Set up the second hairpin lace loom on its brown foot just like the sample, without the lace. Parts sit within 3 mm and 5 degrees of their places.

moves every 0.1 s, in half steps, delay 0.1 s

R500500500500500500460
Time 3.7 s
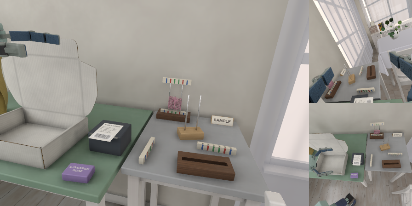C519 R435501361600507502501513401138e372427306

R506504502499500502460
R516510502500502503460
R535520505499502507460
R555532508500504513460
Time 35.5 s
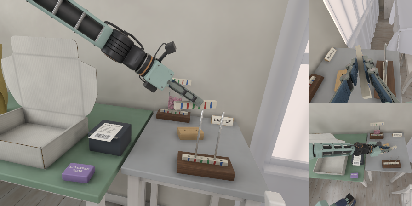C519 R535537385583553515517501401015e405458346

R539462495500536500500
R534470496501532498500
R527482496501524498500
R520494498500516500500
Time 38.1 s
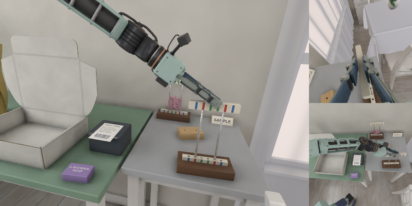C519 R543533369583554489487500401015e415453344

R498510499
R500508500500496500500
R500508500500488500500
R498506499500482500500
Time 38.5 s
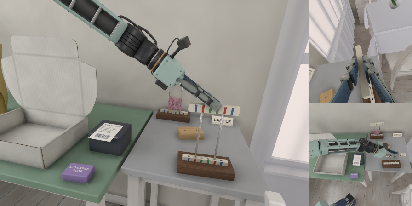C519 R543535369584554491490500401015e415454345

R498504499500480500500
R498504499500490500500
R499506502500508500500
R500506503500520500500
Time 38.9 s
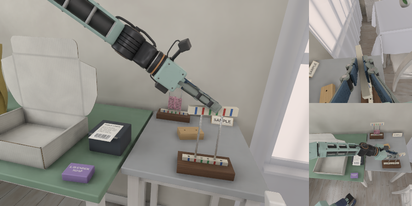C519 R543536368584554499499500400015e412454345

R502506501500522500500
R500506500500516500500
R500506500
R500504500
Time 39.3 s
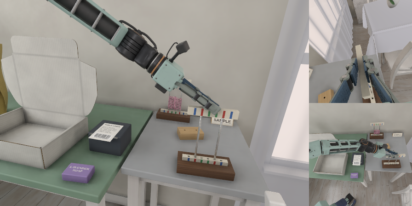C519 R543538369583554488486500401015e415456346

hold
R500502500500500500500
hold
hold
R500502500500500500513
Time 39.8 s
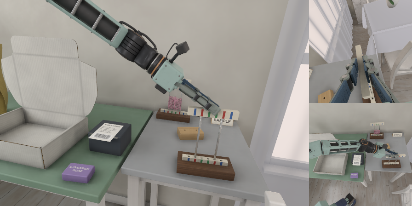C519 R543538369583554488486500401015e415456346

hold
hold
hold
R499496502500500500532
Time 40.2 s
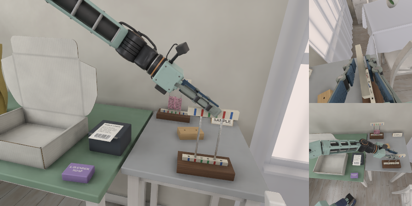C519 R543538369583554488486500401029e415457346

R496490502e493498499
R490480500
R481470498
R468462495
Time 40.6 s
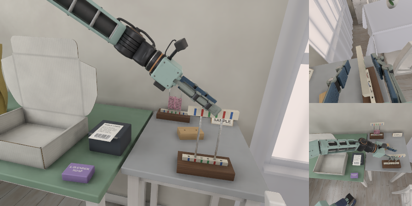C519 R541535369583554488486500401061e414456346

R455456492
R443456488
R434460483
R435464482
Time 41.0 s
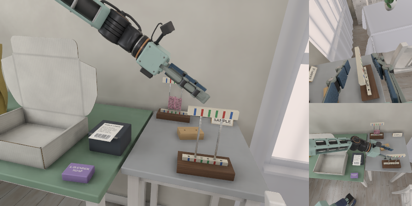C519 R530526367583554489486500401061e405447340

R443470485
R457478489
R471486492
R485494496
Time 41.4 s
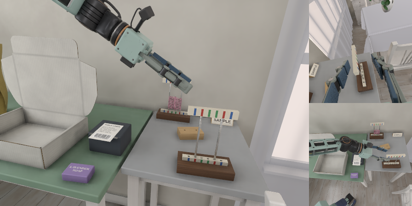C519 R519520364583554488486500401061e395440333

R496498499
hold
hold
hold
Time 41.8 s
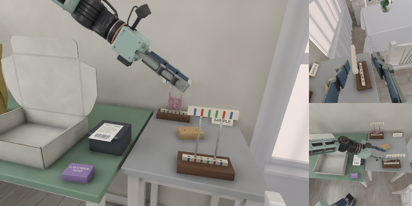C519 R518519363583554488486500401061e393439332

hold
hold
hold
hold
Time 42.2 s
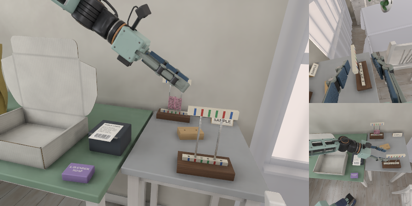C519 R518519363583554488486500401061e394439332

done
